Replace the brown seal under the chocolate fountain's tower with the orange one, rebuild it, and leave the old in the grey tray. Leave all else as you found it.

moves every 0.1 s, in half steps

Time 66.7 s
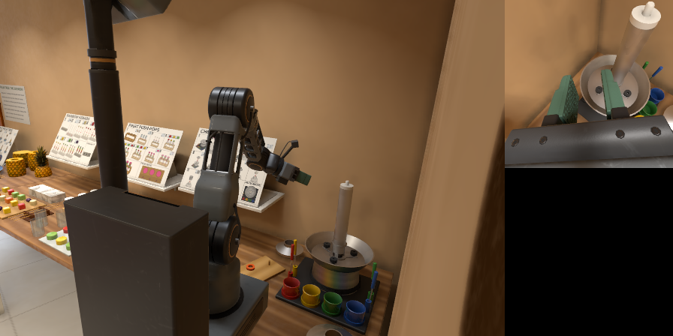C516 R555585512590541512520485403032e489517439

R606450444512516508500
R600448444512514508500
R590452447513512506500
R572462457513510506500
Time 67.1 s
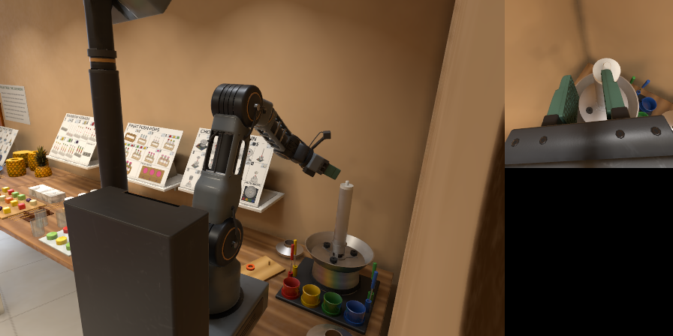C516 R576575500588546507511494401032e492515432

R552476472511508506500
R535500485
R523522495502502501500
R513522500
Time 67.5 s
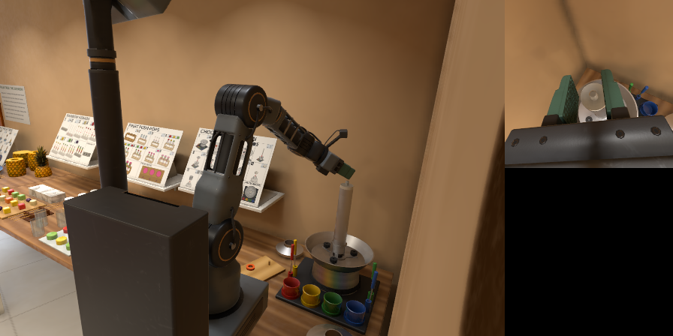C516 R585574496587549506507500400032e495515432

hold
hold
hold
R500508500
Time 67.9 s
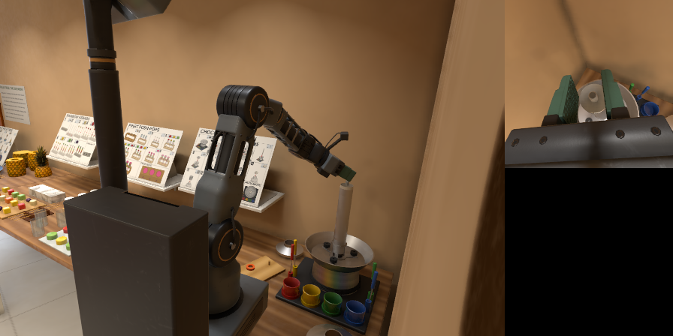C516 R585575496587549506507500400032e496516432

R501516498
R501520498
R501518498
hold
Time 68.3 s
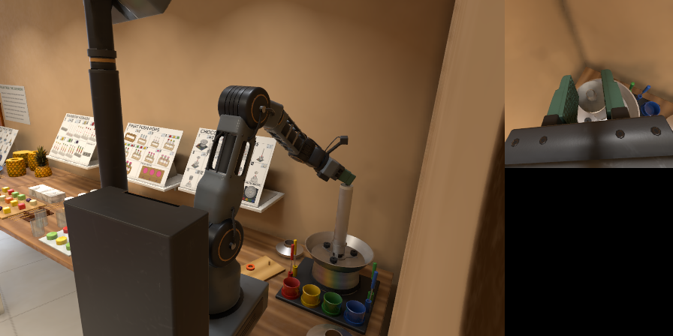C516 R585579496587549506507500400032e496516433

R500504500
hold
R500500500500500500468
hold
hold
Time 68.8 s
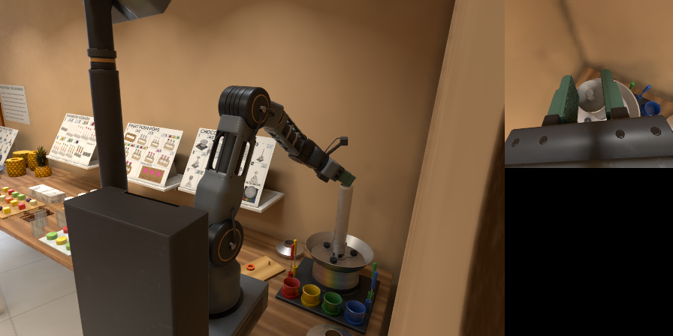C516 R585579496587549506507500400027e496516433

hold
hold
hold
hold
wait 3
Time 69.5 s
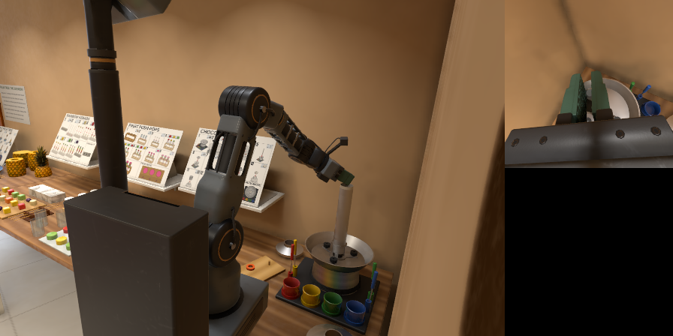C516 R585579496587549506507500400011e496516433

R500480500
R500456500
R500428500
R500408500
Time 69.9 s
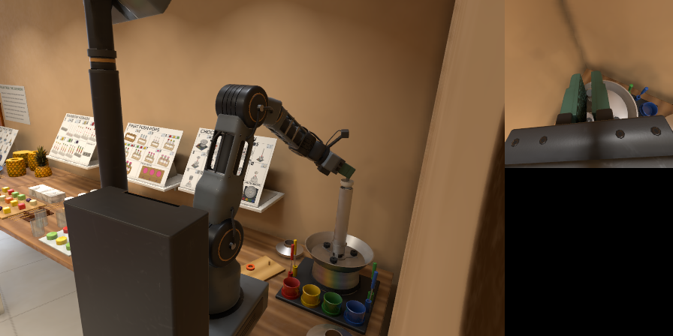C516 R585571496587549506507500400011e494515431

R500396500
R500392500
R500392500
R500394500
